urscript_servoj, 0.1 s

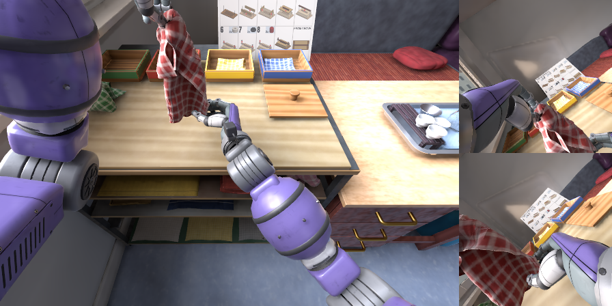R joints 53 8 -38 105 -18 -37 119, 606 72 117, 52 84 -14, 85 -52 0, 21, tips 15 29 125, 21 65 125, 4 64 125, -13 65 121. L joints 92 14 -17 121 20 -109 22, 583 115 322, 44 -6 -90, -89 12 -44, 0, tips 15 -48 120, 23 -58 126, 5 -56 124, -13 -51 122. Torso joints 298. Base. Head 0 50. Camera 197 0 435, 64 0 -77, 0 -100 0
servoj([0.9245, 0.1399, -0.6554, 1.8405, -0.3159, -0.6536, 2.0733]) # right
rq_move(200) # right
set_thumb([0.015, 0.029, 0.125]) # right
set_index([0.021, 0.065, 0.125]) # right
set_middle([0.004, 0.064, 0.125]) # right
set_ring([-0.013, 0.065, 0.121]) # right
servoj([1.6118, 0.2455, -0.3015, 2.1162, 0.3411, -1.8941, 0.3919]) # left
rq_move(255) # left
set_thumb([0.015, -0.048, 0.120]) # left
set_index([0.023, -0.058, 0.126]) # left
set_middle([0.005, -0.056, 0.124]) # left
set_ring([-0.013, -0.051, 0.122]) # left
set_torso([0.298])
set_base([0.000, 0.000, 0.0000])
set_head([0.0016, 0.8723])

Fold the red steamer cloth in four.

rq_move(199) # right
set_thumb([0.015, 0.028, 0.124]) # right
set_ring([-0.013, 0.065, 0.122]) # right
set_thumb([0.021, -0.076, 0.103]) # left
set_index([0.020, -0.033, 0.113]) # left
set_middle([0.005, -0.046, 0.119]) # left
set_head([0.0006, 0.8725])
